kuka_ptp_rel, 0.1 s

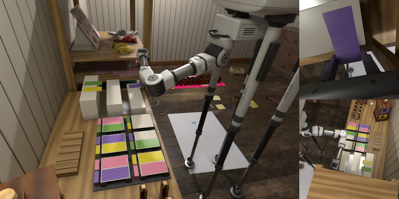R joints -19 72 91 114 -73 -96 -95, 581 -284 57, 0 -1 -100, 0 -100 1, 50. Torso joints 665. Base. Camera 753 798 659, -18 -82 -55, -98 19 4

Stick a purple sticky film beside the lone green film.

GRIP(44.8)
